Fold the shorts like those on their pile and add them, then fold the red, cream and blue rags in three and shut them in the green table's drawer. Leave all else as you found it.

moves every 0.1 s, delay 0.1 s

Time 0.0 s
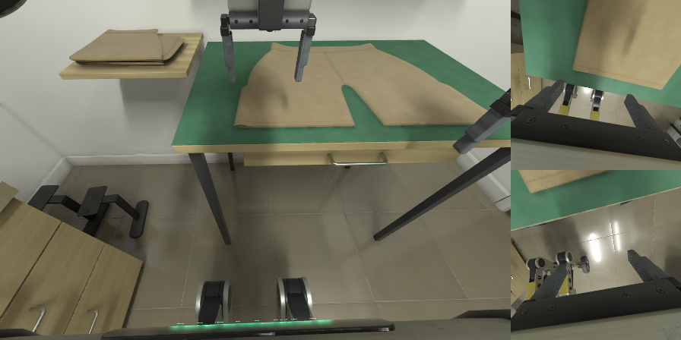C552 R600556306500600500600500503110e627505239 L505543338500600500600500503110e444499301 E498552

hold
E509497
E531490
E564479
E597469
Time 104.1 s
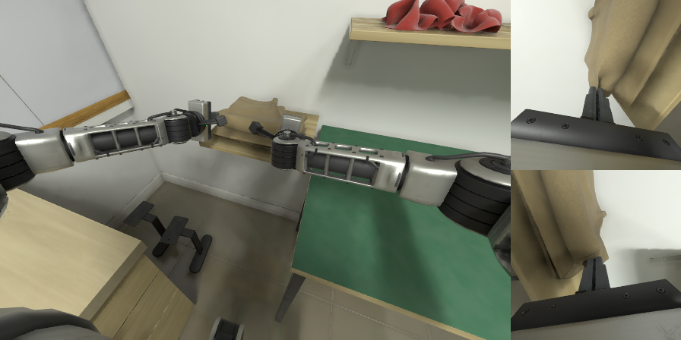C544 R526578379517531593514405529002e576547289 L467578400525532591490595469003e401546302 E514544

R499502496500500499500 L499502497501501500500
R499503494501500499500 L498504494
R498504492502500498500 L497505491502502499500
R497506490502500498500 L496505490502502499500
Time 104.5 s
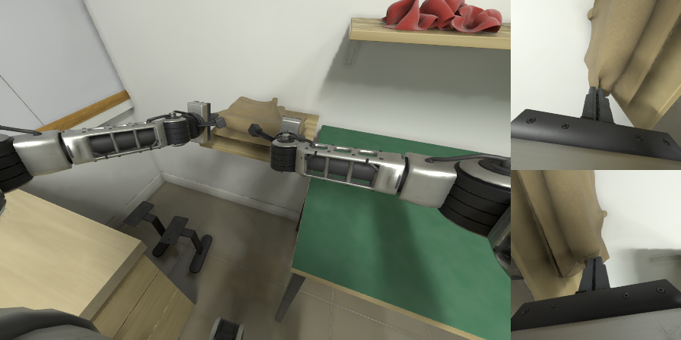C544 R525579377517531594514405528002e576548289 L466579398526531591490595470003e400546301 E514544

R496506488502500498500 L496505489502502499500
R497506488502500498500 L497505489503502499500
R497505488502500498500 L496505488503502499500
R496504488503500498500 L495504489503501498500
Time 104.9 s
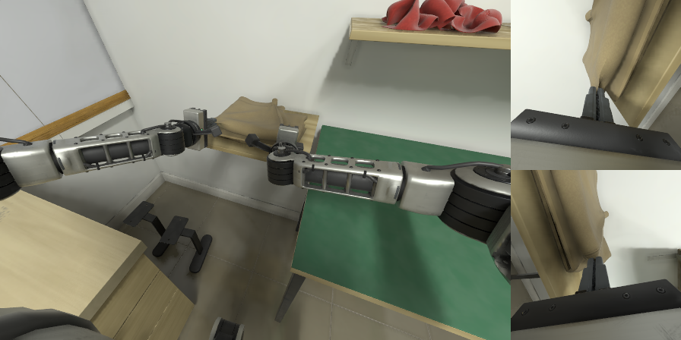C544 R524581372518527595511404526002e576550288 L465581394529528592490596474003e397548297 E514544

R496504488503500498500 L495504488503501498500
R496504489503500498500e498501500 L496504489503501499500
R496503489 L497503489503502499500
R497501492502501499500 L497501492
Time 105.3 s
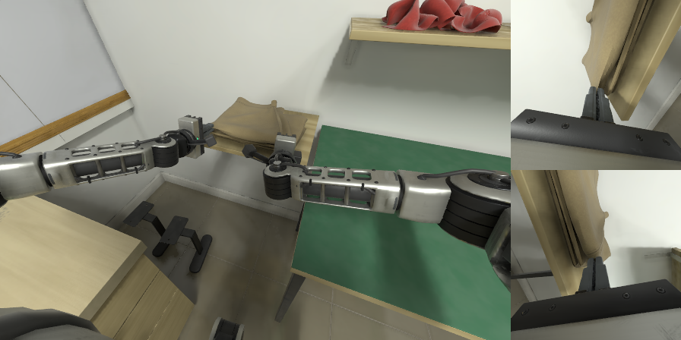C544 R523583368518523596508403522002e576552287 L463583389531523592492597478003e394551293 E514544

R499502494 L497501494501501499500
hold
R500500499500500499500
hold
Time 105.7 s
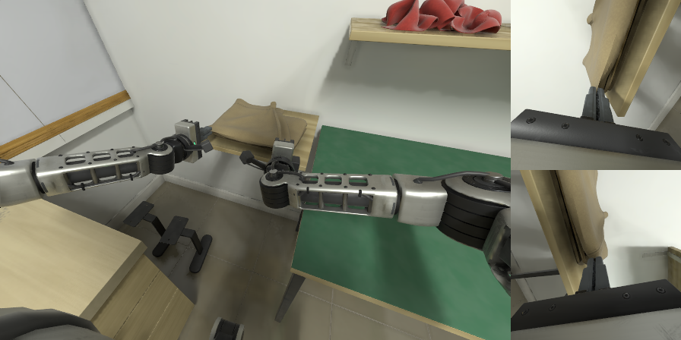C544 R522584365519521596507402520002e576553287 L462584386533521592493598480003e392551290 E514544

hold
L500500500
R500500499 L500500499
R499500497501500500500 L499500497501499500500
R498501493502500500500 L497501493502499500500
R497501489503500499500 L496502490503500499500
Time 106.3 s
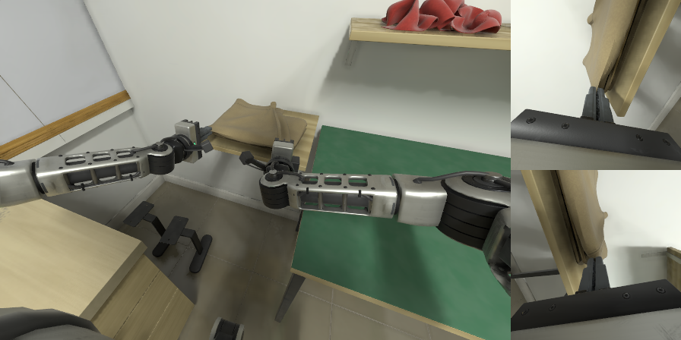C544 R521584365519520596507402519002e576553287 L462584386533521592493598480003e392551290 E514544

R496501487503500499500 L495502488504500499500
R496501487503500499500 L495502487504499499500
R497502489503500499500 L496501488503499499500
R497502492 L496500492502500499500
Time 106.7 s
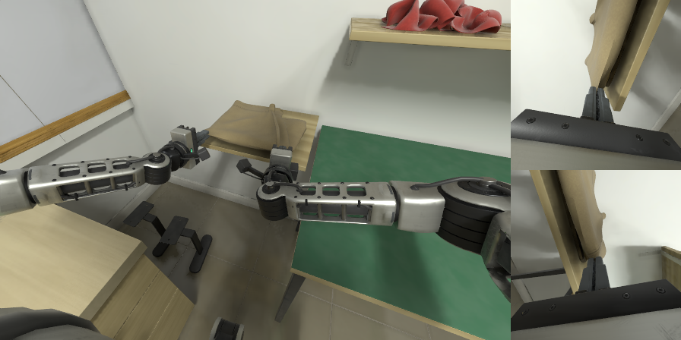C544 R520584360519516597505401515002e576555286 L460585381533516593494599485003e390553287 E514544

R498500495501501499500 L498500495
hold
hold
hold
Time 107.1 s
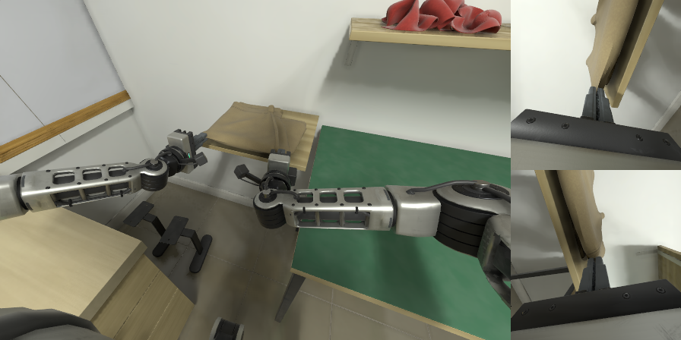C544 R519585357520514597504401513002e575556286 L460585379533514593495599487003e388553285 E514544

hold
R501501502 L500500502
R502501504501500500500 L501500504501500500500
R503502506 L502501507
R504502509 L503502509
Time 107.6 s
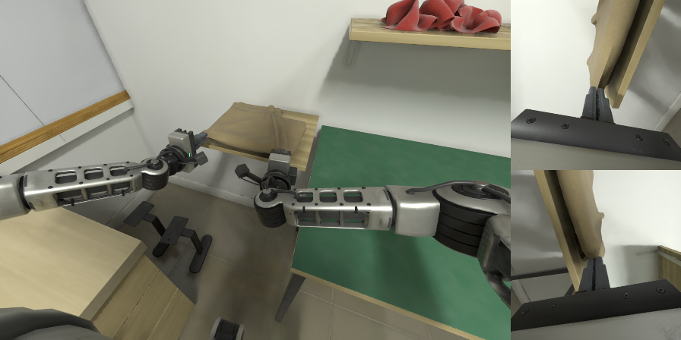C544 R520585359520513597504401513002e575556286 L460585380533513593495599487003e389553285 E514544

R505502511501500500500 L504501512501500500500
R506501512 L504501513
R505502513 L505501513501499499500
R505501513e499496502 L504501513e508502509
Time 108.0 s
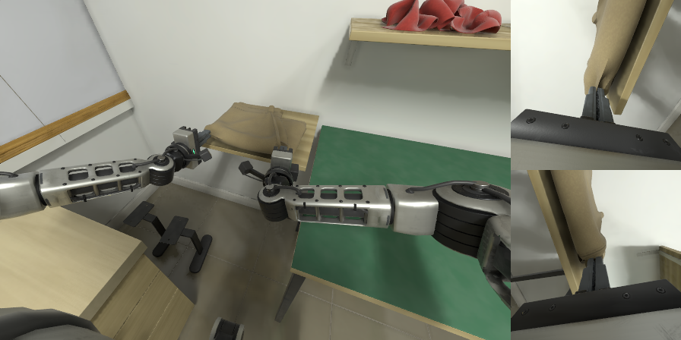C544 R522586363520512597504401512002e575556286 L461586385533513594495599488003e392555288 E514544

R505501513e499496502 L504501513
R505500513e499497502 L504500513
R505501512500500500500e499498501 L504501512
R505502511 L503501511
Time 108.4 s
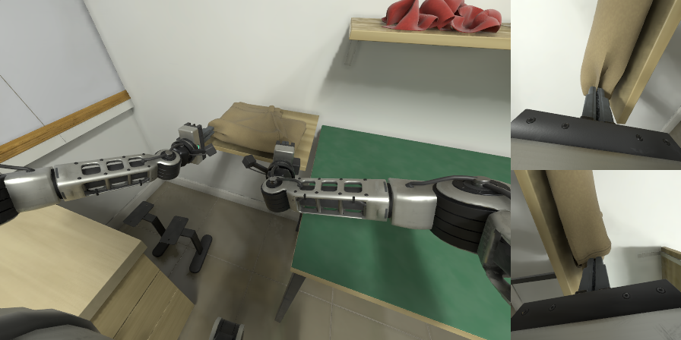C544 R523585369519512597504401511002e574554287 L463585390533512594496599489003e395556292 E514544

R504502509 L503501509
R502502506 L502501507
R501501503
L500501502
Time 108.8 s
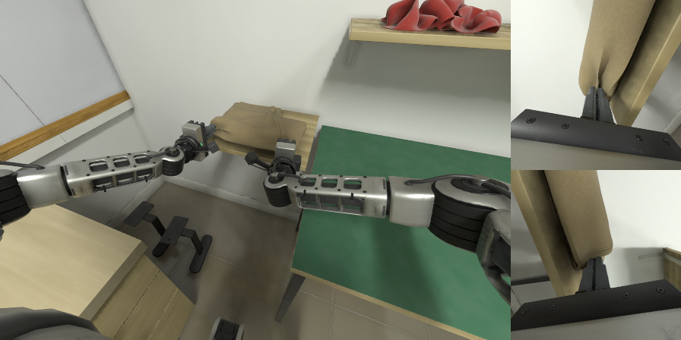C544 R524586372519512597504401511002e574554287 L465586393533512594496599489003e397557294 E514544

hold
R501501501
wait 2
R502498502 L500498503
R502493504499500501500 L501494504499499501500
R502486506499500502500 L502488506498499501500
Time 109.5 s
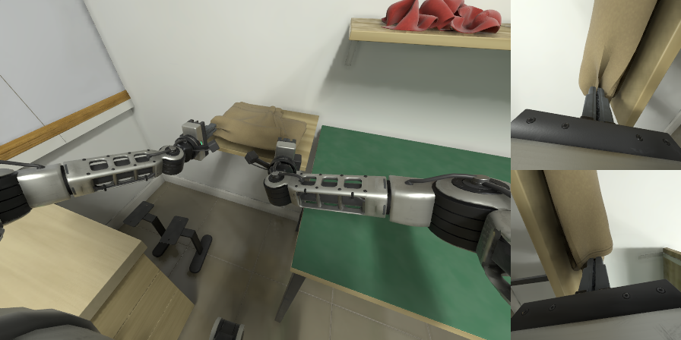C544 R525585372519512597504401511002e574554287 L465585394533512594496599489003e397557294 E514544

R502481507499500503500 L502482507498498501500
R502477508498500503500 L502478507497498501500
R503476508498500504500 L503476507497498501500
R503475508498500504500 L503475508497498501500
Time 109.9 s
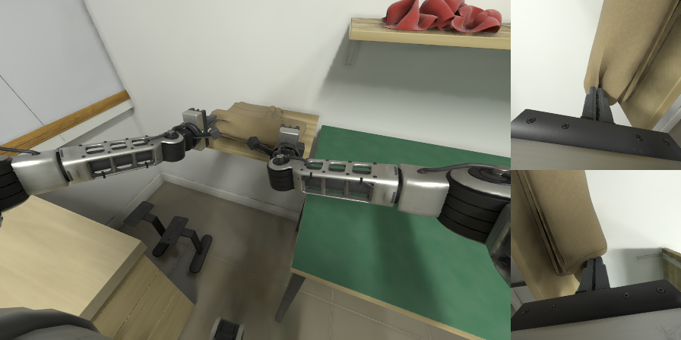C544 R526577375519516597509401514002e576550288 L466577397530516594495599485003e398552296 E514544

R502475507498500504500e503485503 L502476507497498501500
R501474506499500504500e503483503 L502475506498498501500
R501475505500500504500 L501474505498498501500
R502475505502501504500 L502474505498499500500
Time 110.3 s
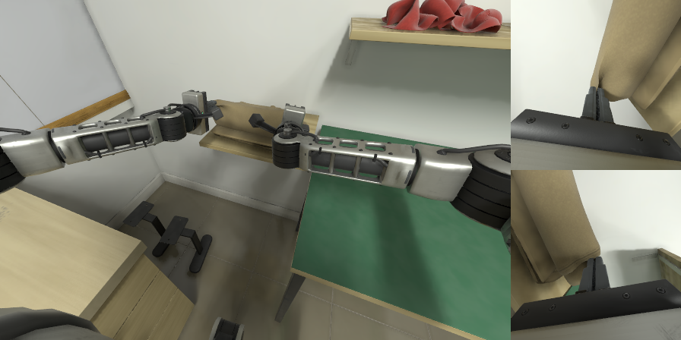C544 R526566378518519597515402516002e578544289 L466566399527520594494598481003e398545300 E514544

R502474505504501505500 L502474505
R502473504504500505500 L501474505500500499500
R502472504504500505500 L501473505
R502473504504501505500 L502472504500500499500e501484503
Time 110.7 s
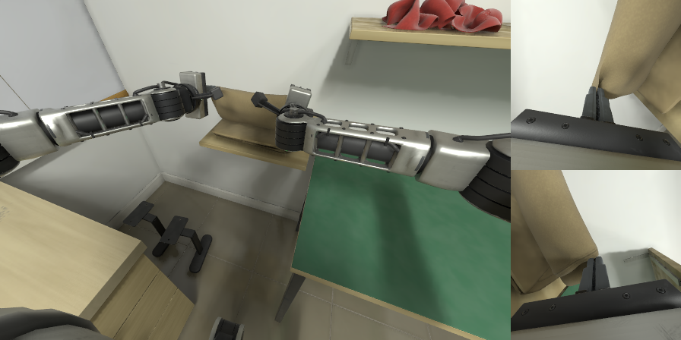C544 R527555380517516597522403512002e579540289 L467555401527521594495598479003e399540301 E514544

R501474503504501506500 L502473503500500499500
R501473502504500506500 L501473503500500499500
R501473502505500505500e502490500 L500474502500500499500
R501473501505501505500e500488501 L500473501
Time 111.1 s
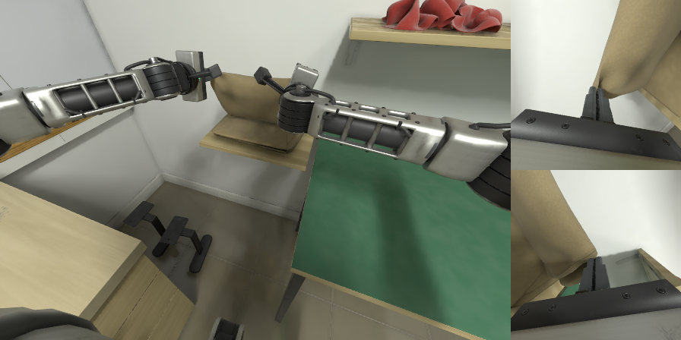C544 R528544381516512598530405506002e580537289 L468544403527521594496598479003e400534302 E514544

R500473500504501505500 L500473500500499498500
R499471497504501505500 L499471498
R498470495504501505500 L498469496501500498500
R497470493505501505500 L497469493
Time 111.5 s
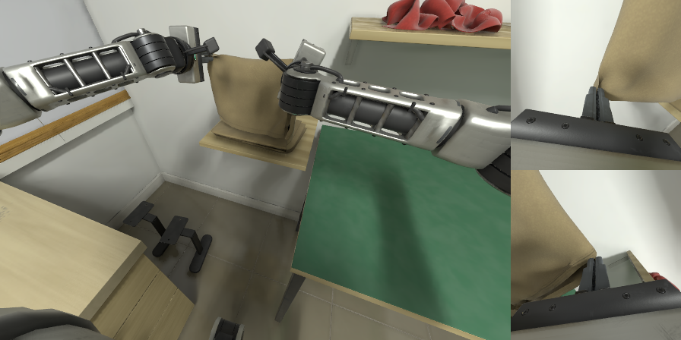C544 R528532381517507598537407500002e580533289 L468532402527521594499598479003e400529303 E514544

R497472491504501505500 L497471491502500499500
R497475489504501505500 L496475489502500499500
R496479488504501505500 L495481488501500498500
R495486487503500504500e502494499 L495486487
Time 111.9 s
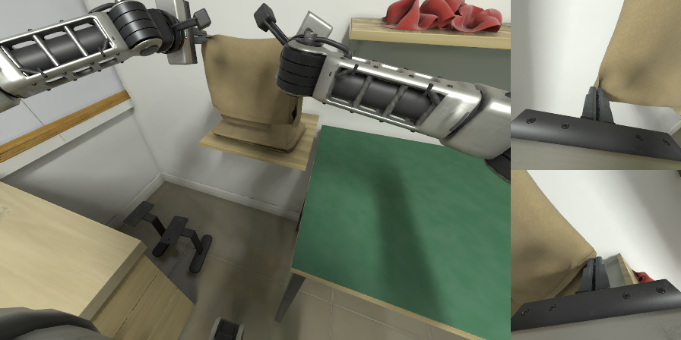C544 R526521377518503598543410495002e580529290 L466521398528518594500598481003e398526301 E514544

R494491484502500503500 L494491485
R494494480 L493493480
R492494477501501501500 L491494477
R491495475501501501500 L491495475
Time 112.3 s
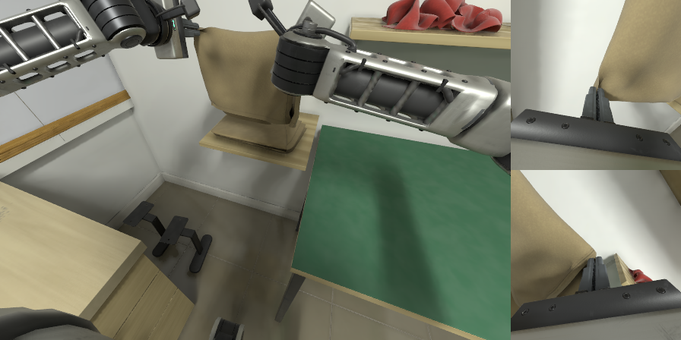C544 R524517370517501598547412493002e580528289 L464517391528518594501598481003e394525297 E514544

R491497475501500502500 L491497476
R493499480 L493499481
R496499487 L495499487
R498499494 L497500493
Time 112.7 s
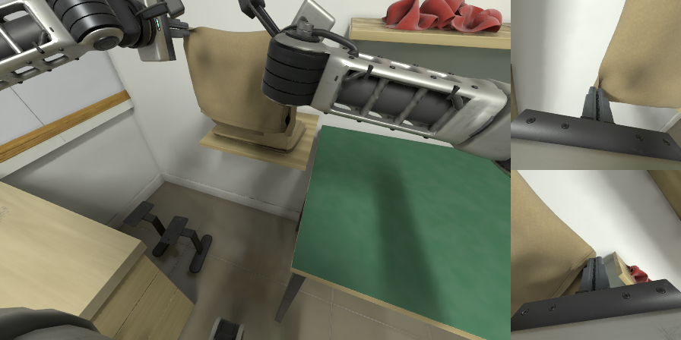C544 R520516360518501598548413492002e580528290 L460516382528518594501598481003e388525291 E514544

hold
R500500500
hold
hold
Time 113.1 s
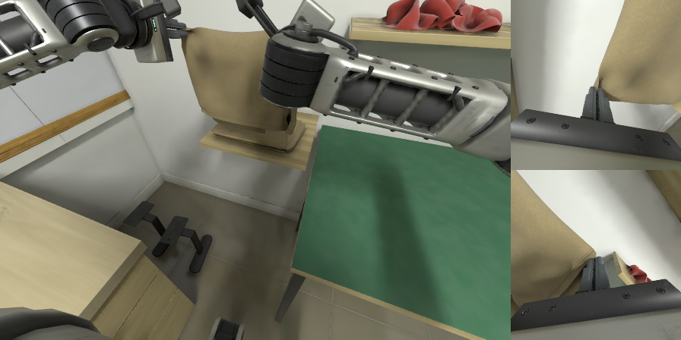C544 R520516359518501598548413492002e579528290 L460516381528518594501598481003e387525289 E514544

L500499500
hold
hold
hold
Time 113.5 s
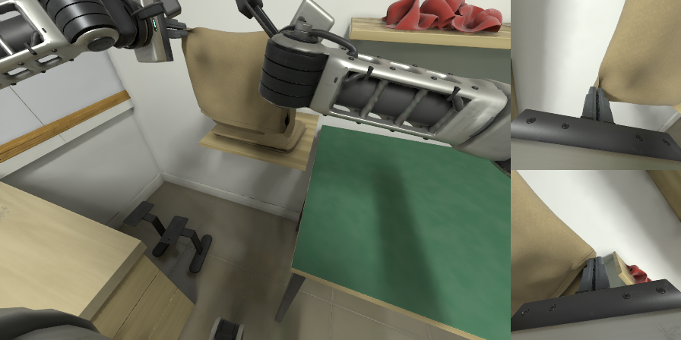C544 R520516360518501598548413492002e579528290 L460516381528518594501598480003e387525289 E514544

hold
hold
hold
hold
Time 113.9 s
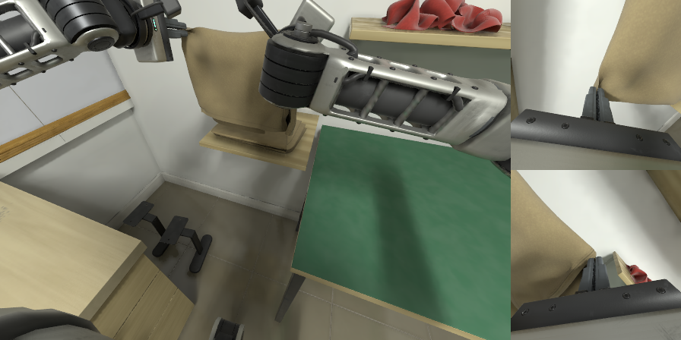C544 R520516360518501598548413492002e579528290 L460516381528518594501598481003e387525289 E514544

hold
hold
hold
hold
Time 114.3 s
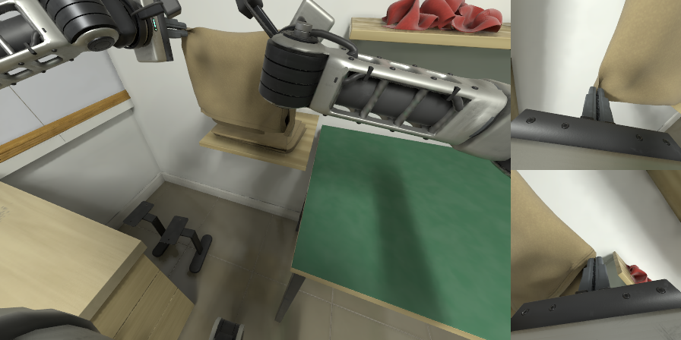C544 R520516360518501598548413492002e579528290 L460516381528518594501598481003e387525289 E514544

hold
hold
hold
hold
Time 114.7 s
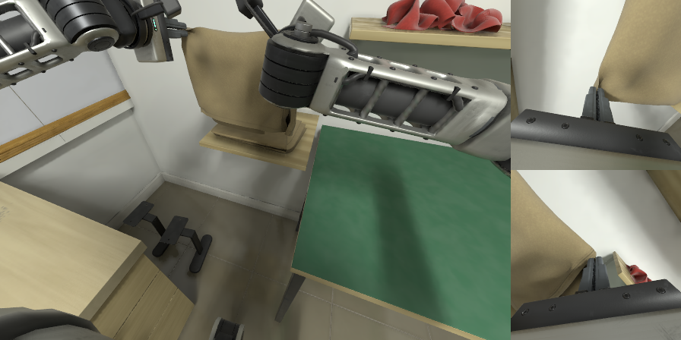C544 R520516360518501598548413492002e579528290 L460516381528518594501598481003e387525289 E514544

hold
hold
hold
hold
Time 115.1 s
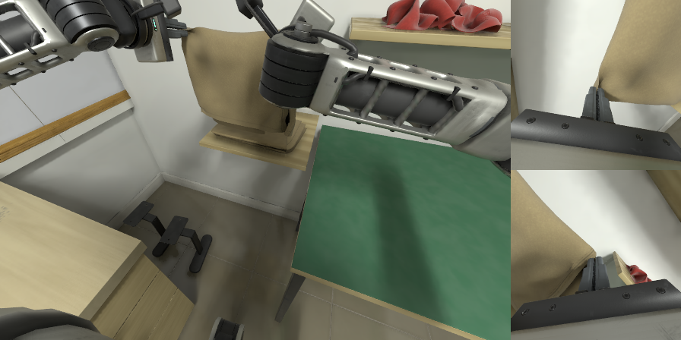C544 R520516360518501598548413492002e579528290 L460516381528518594501598481003e387525289 E514544

hold
hold
hold
hold
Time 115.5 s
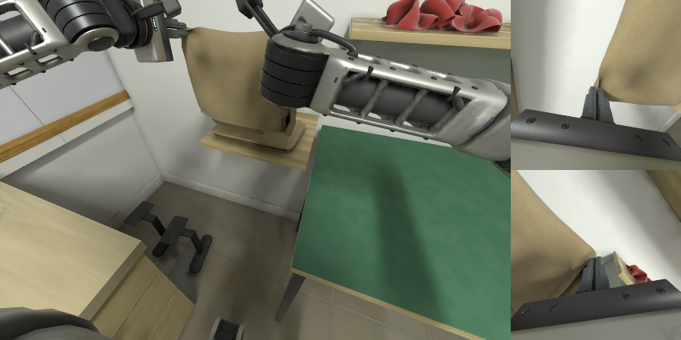C544 R520516360518501598548413492002e579528290 L460516381528518594501598481003e387525289 E514544

hold
hold
hold
hold
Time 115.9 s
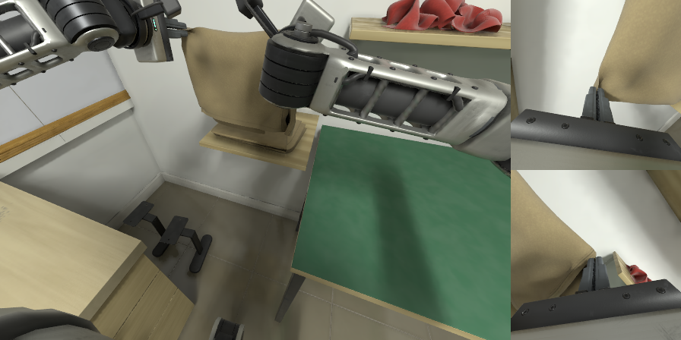C544 R520516360518501598548413492002e579528290 L460516381528518594501598481003e387525289 E514544

hold
hold
hold
hold
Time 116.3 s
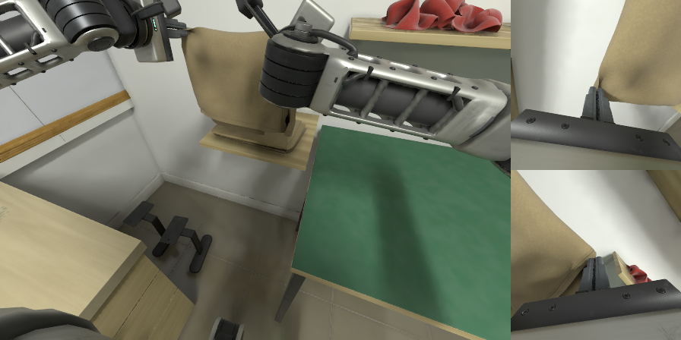C544 R520516360518501598548413492002e579528290 L460516381528518594501598481003e387525289 E514544

hold
hold
hold
hold
hold
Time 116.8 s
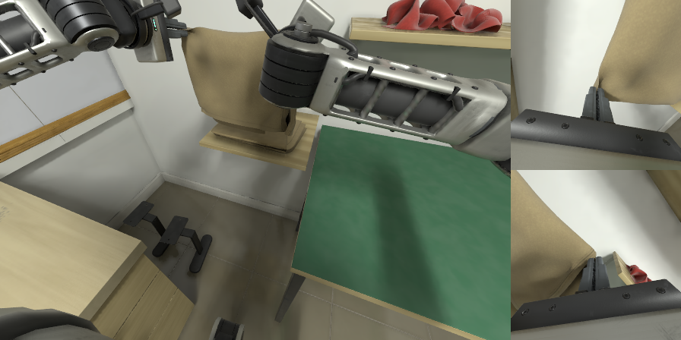C544 R520516360518501598548413492002e579528290 L460516381528518594501598481003e387525289 E514544

hold
hold
hold
hold
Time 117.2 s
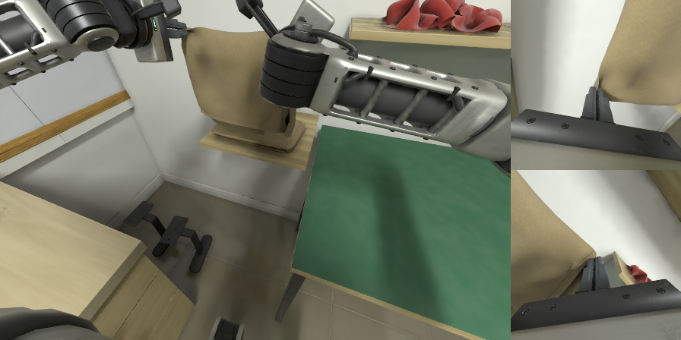C544 R520516360518501598548413492002e579528290 L460516381528518594501598481003e387525289 E514544

R511499531e502497499 L511499532500499499500e517495521
R522499562e499497500 L522498563e537492541
R530500579e494499502 L529499579500499499500e550491547
R526500571e487500504 L525499571501499499500e551494540
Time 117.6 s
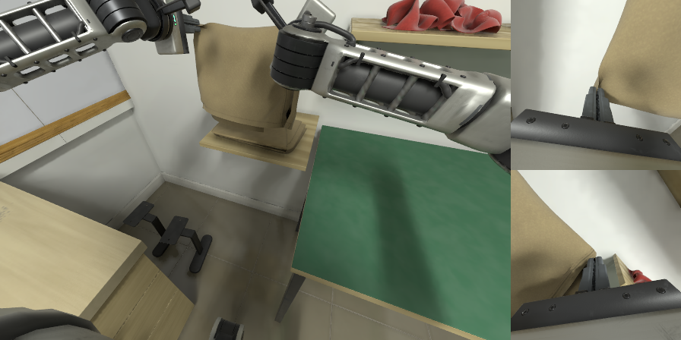C544 R526516376518501598548413492002e579527289 L466516398528519594502598480003e395523298 E514544

R521498556e484498505 L520497556e546494530
R517499547 L517500547
R516499544 L516499544
R515503541 L514504541
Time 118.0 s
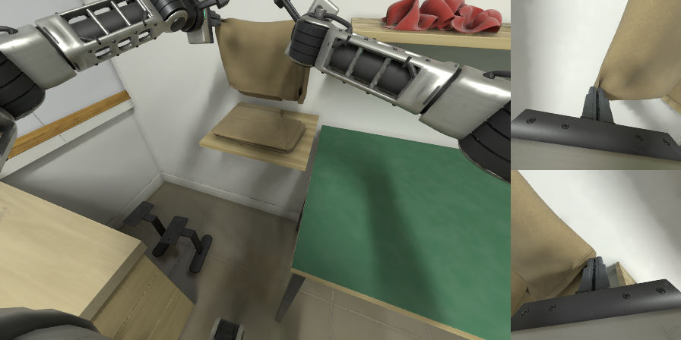C544 R534516400518501598548413492002e572527292 L474516422528518594503598481003e415521312 E514544

R510524526 L509524526
R503551507499500498500 L502551508
R496582490495499493500e514538496 L496582491499500502500
R492601479491498489500e519542492 L492602479498500503500
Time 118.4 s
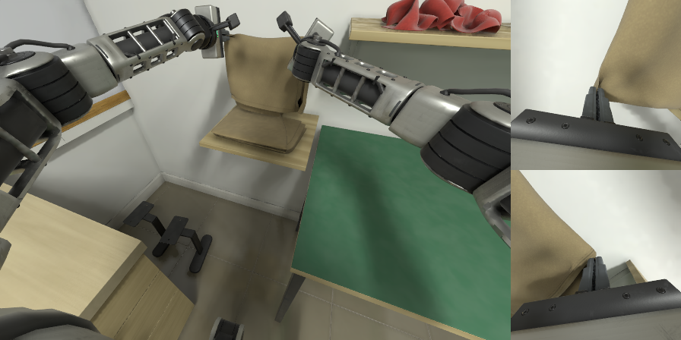C544 R537531409518502598546412494002e564531293 L477531430527518595503598481003e426525317 E514544

R490598470489498487500e518537491 L490598470498500504500
R487574463489498486500 L487572463499500504500
R486549459490499486500 L485547459500500503500
R485537459491500487500 L485536458500500503500
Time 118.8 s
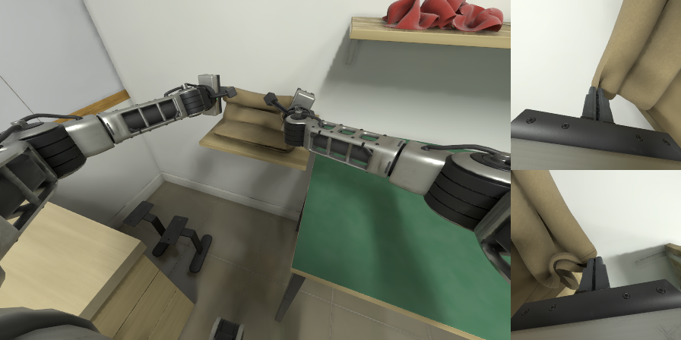C544 R532566395516513598528404508002e572546290 L473566416526522594497598478003e415547310 E514544

R486531462492500488500 L487531462501500503500
R488525467493500490500 L489525468
R491519474495500492500e502503498 L491519474501500501500
R493514481498500493500 L493514481501500501500
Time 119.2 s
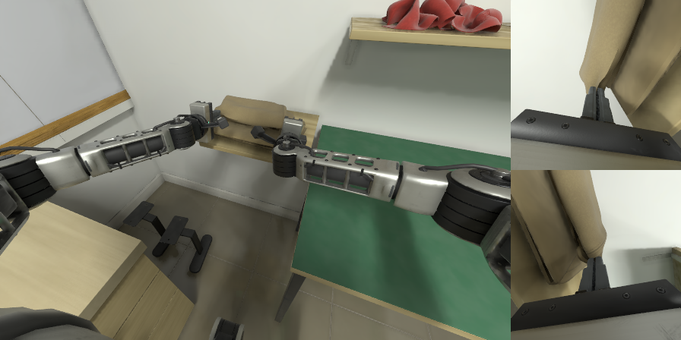C544 R527579379518521596513403519002e575551288 L467579401526522594495598479003e403556300 E514544

R496509488500501495500 L496509488502500501500
R498504494 L498504494
hold
hold
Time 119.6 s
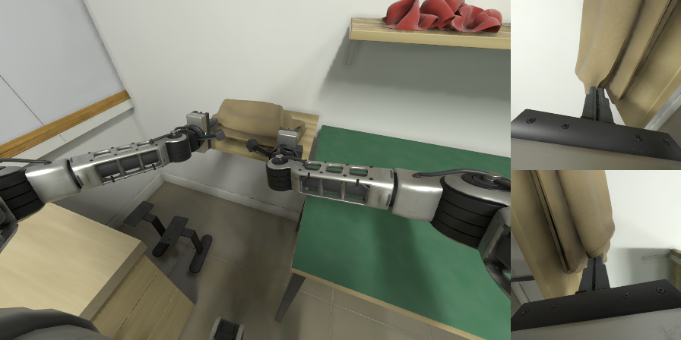C544 R525582375520520596507402519002e575553287 L466582396525520595493598481003e400558296 E514544

hold
hold
R500495500 L500495500
R500489500 L500489500500501500500
R500481499 L500482500
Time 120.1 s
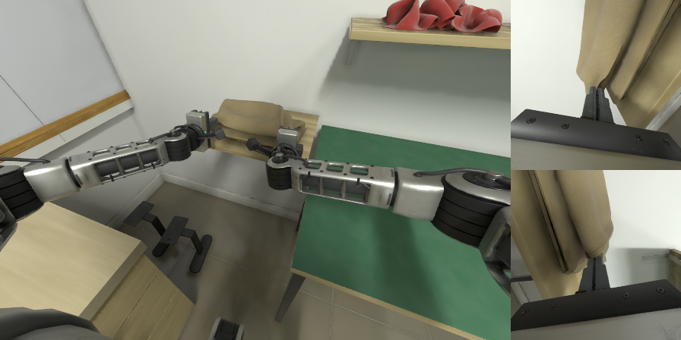C544 R525581375520520596507402519002e575552287 L466581396526520595494598481003e400558296 E514544

R500476499501499500500 L499477499501501499500
R501475498 L499475498501501499500
R500476497501500499500 L498476498501501499500
R499479497e503487502 L499479497501502500500
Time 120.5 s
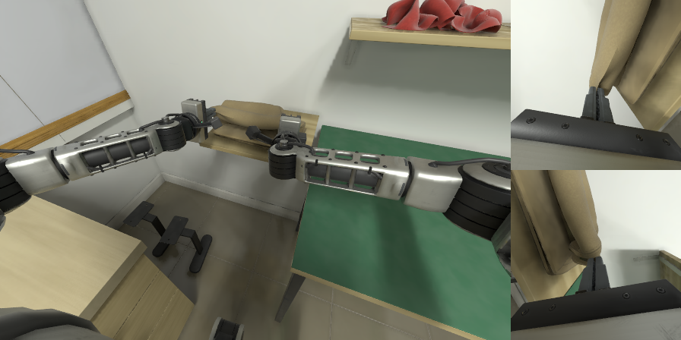C544 R525571374519519596507402518002e577548288 L465571396527519594494598482003e398553296 E514544

R499482497501500499500 L498484496
R499488496 L498488496501501500500
R499492495501500500500 L498492495501501499500
R498497493502500500500 L497496492502501499500
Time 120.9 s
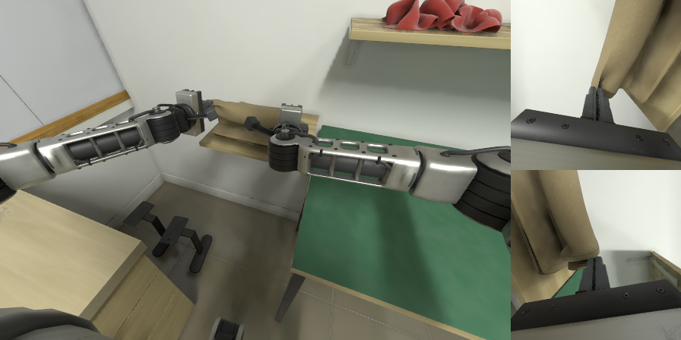C544 R525565373519518596506402518002e578544289 L465565394529518594494598483003e395550295 E514544

R497500489503500499500 L496501489502500499500e492498492
R495505485 L494504485503500499500
R494507482502500499500 L493506483503500499500
R493508481503501499500 L493509482502500499500
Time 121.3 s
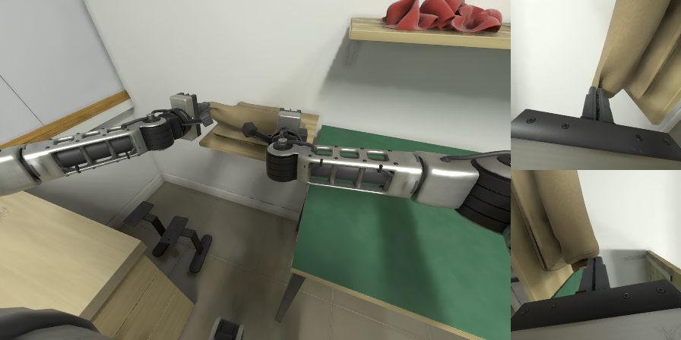C544 R523565368519515597505401515002e579545288 L463565389530515594495599486003e392549291 E514544

R494509483503501499500 L494509483502500499500
R494511485502500499500 L494510485502500499500
R495511487502500499500 L495511487502500499500
R496513488e497506499 L496513489502500500500
